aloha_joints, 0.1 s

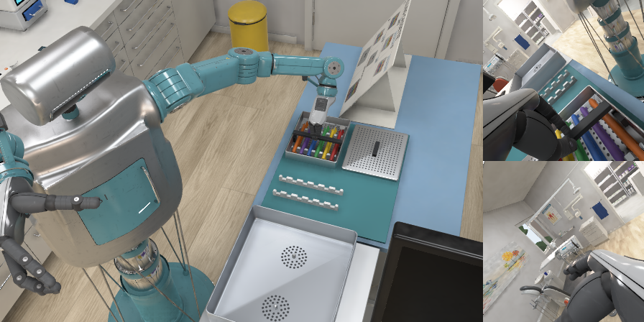R joints 125 38 -66 109 -131 95 -27, 509 -152 706, 83 55 -10, 54 -84 -11, 96, tips 15 -12 123, 21 106 124, 4 106 125. L joints -34 63 43 52 107 -94 -117, 166 657 69, 2 0 -100, -50 86 -1, 0, tips 15 -37 124, 16 -60 126, 7 -45 63. Torso joints 385. Base. Camera 947 -158 1233, -55 36 -75, 63 77 -9
[-0.602, 1.098, 0.754, 0.901, 1.864, -1.641, -2.041, 0.00, 0.015, -0.037, 0.124, 0.016, -0.060, 0.126, 0.007, -0.045, 0.063, 2.175, 0.664, -1.146, 1.907, -2.292, 1.663, -0.463, 1.00, 0.015, -0.012, 0.123, 0.021, 0.106, 0.124, 0.004, 0.106, 0.125, 0.385, 0.000, 0.000, 0.000]

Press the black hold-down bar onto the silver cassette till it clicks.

[-0.580, 1.115, 0.733, 0.846, 1.860, -1.651, -2.076, 0.00, 0.017, -0.056, 0.116, 0.019, -0.039, 0.116, 0.007, -0.045, 0.063, 2.175, 0.665, -1.146, 1.907, -2.292, 1.664, -0.463, 1.00, 0.015, -0.012, 0.123, 0.021, 0.106, 0.124, 0.004, 0.106, 0.125, 0.385, 0.000, 0.000, 0.000]
